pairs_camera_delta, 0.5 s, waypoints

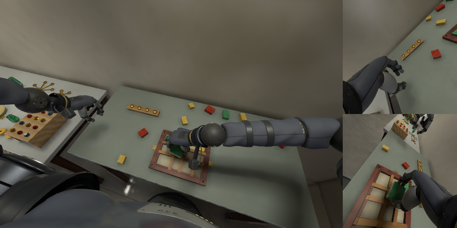R 27 153 579, 0 60 80, -89 -37 28, 50, tips 15 14 124, 23 79 126, 5 79 125, -10 42 56, -22 41 51. L -333 9 582, 0 60 80, -44 72 -54, 25, tips 15 -27 125, 24 -67 125, 6 -67 125, -10 -40 66, -21 -39 60. Base. Camera 634, 0 -60 -80

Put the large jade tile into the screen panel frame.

R: position x=-62 y=+36 z=+2 rotation rx=+0.0 ry=-6.5 rz=-8.4 grip=-15 thumb thumb_x=+4 thumb_y=+45 thumb_z=-15 index index_x=-2 index_y=-25 index_z=-5 middle middle_x=+0 middle_y=-24 middle_z=-7 ring ring_x=+0 ring_y=-1 ring_z=+0 little little_x=+0 little_y=+0 little_z=+0 | L: position x=+0 y=+0 z=+0 thumb thumb_x=+0 thumb_y=+0 thumb_z=+0 index index_x=+0 index_y=-1 index_z=+0 middle middle_x=+0 middle_y=+0 middle_z=+0 ring ring_x=+0 ring_y=+0 ring_z=+0 little little_x=+0 little_y=+0 little_z=+0 | base forward=+0 left=+0 turn_left=+0.0
